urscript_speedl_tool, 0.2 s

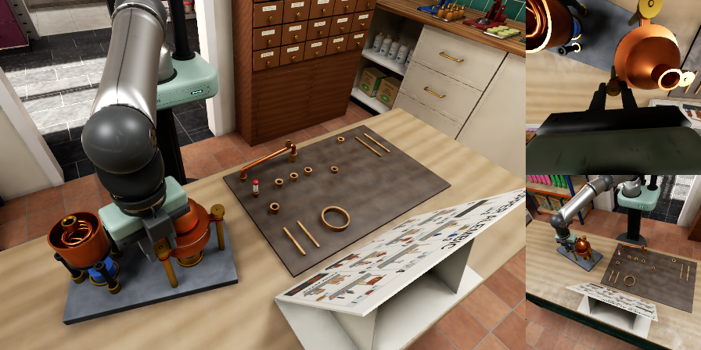R -156 432 270, 0 100 0, 75 0 66, 26. Base. Camera 588, 2 69 72, 100 -4 0

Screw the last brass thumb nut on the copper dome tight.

speedl(in_tool([0.002, -0.004, 0.000, 0.00, 0.00, -0.02]), a=5)
rq_move(172)
set_base([0.000, 0.000, 0.00])
